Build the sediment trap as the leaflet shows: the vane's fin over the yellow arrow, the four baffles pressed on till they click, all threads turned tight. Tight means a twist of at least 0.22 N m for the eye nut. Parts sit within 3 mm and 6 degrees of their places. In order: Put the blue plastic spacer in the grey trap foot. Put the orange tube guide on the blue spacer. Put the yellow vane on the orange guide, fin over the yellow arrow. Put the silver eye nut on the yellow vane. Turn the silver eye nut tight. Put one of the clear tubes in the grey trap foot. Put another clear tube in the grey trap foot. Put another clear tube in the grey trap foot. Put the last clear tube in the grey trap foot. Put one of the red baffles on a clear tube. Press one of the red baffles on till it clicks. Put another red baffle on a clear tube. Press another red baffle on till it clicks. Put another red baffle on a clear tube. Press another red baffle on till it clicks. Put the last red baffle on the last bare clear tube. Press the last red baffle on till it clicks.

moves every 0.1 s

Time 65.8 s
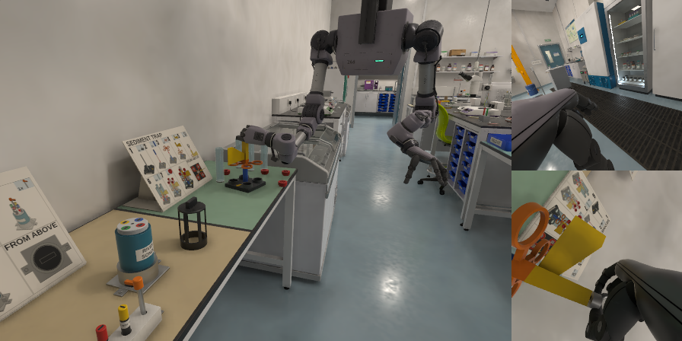C517 R484561586454499589413478455012t516527609i522561610m505545563r488543556l472540551e567541619 L650589507485589457430521568096t515512623i526395624m505394625r484394622l460398603e696537605

Rt500499500i500501500
Rt500499500
Rt500495500i500505500m500500501
Rt500491499i501511499m500499505r500498504l500499504
Rt500494500m500498507r500497506l501497505
Rt500499500i500505500m500498508r500498507l501498506
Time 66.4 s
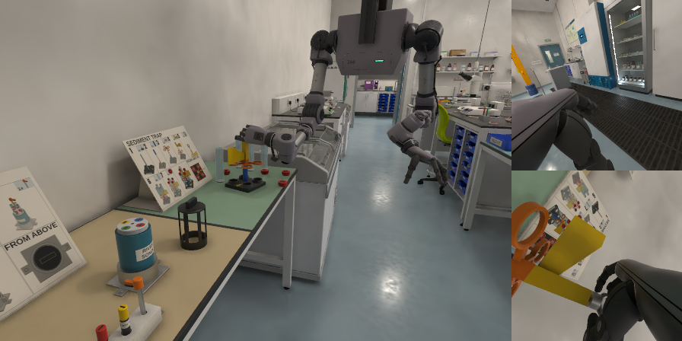C517 R484561586454499589413478455023t515519608i523571609m505544567r488541559l473539554e567541619 L650589507485589457430521568096t515512623i526395624m505394625r484394622l460398603e696537605

Rt500501500i500502500m500500506r500499506l500499504
R504500493t500498500i500504501r500500504l500500503
R508501484500499500500t500493502i501508503m500501502l500500502
R508498481498495498500t500491507i501510508r500500501
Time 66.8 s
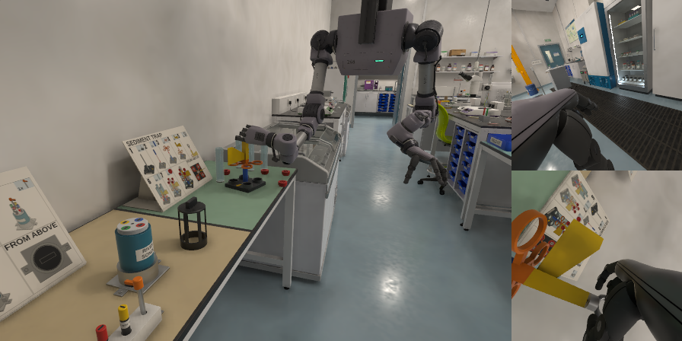C517 R485561583454499589414478455028t515517609i524576610m505544573r489540565l473538559e568541616 L650589507485589457430521568096t515512623i526395624m505394625r484394622l460398603e696537605

R504493485497490496500t500489512i501510511m500500501
R499487490496486494500t500490513i501510512
R495482493496484492500t500492509i500505508
R492479494496483491500t500496504i500505504
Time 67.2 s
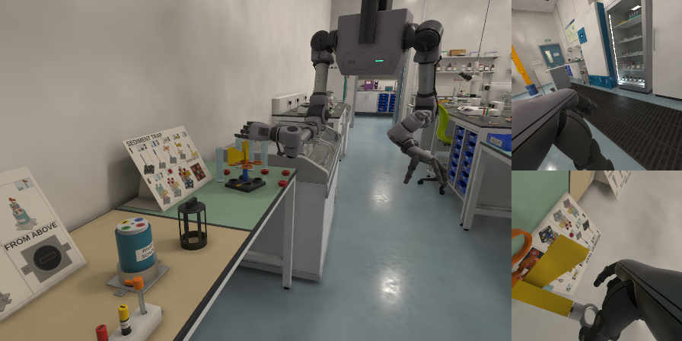C517 R485557577439508579421482441048t515504623i524589624m505544574r489540566l473538559e574543621 L650589507485589457430521568096t515512623i526395624m505394625r484394622l460398603e696537605

R492481495496483491500
R493483496496483490500t500498500
R493485498496483489500
R493487499496484488500t499502500
